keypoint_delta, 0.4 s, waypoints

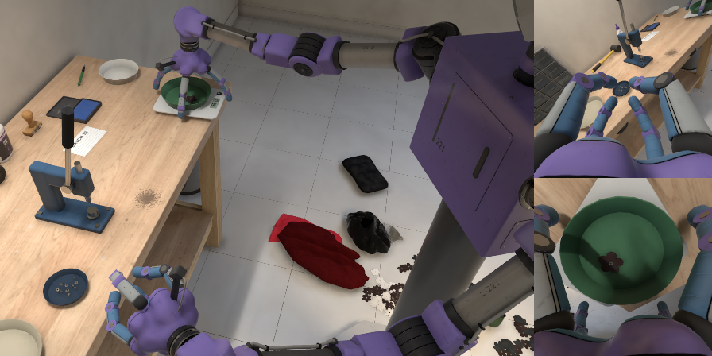R -214 982 1392, -2 100 2, 17 -2 98, 195, tips 0 -128 167, 128 0 167, 0 128 167, -128 0 167. L -232 817 518, -66 23 71, 63 -33 70, 38, tips 0 29 179, 29 0 179, 0 -29 178, -28 0 179. Camera 1007, 3 70 71, 100 -4 0

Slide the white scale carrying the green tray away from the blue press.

R508424496500499499500500499t500500500i500500499m500501500r500500500 L500500500497501497503498504i500500500m500500500r500500500
